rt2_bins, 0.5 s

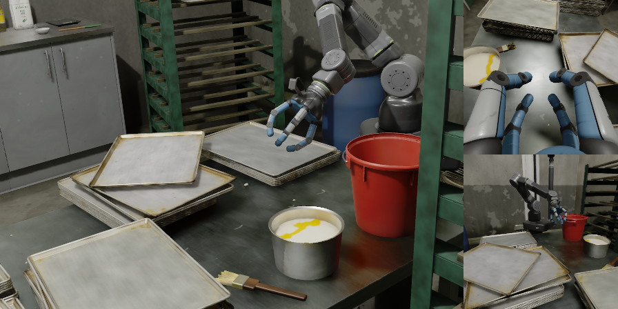R 392 417 225, 61 50 -62, 19 -85 -50, 45, tips 0 -31 147, 31 0 147, 0 31 147, -31 0 147. Camera 335 1878 777, 12 -92 -37, -99 -10 -6

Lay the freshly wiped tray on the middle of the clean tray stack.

0 212 67 104 151 101 89 178 128 128 128 128 128 128 128 128 128 128 128 128
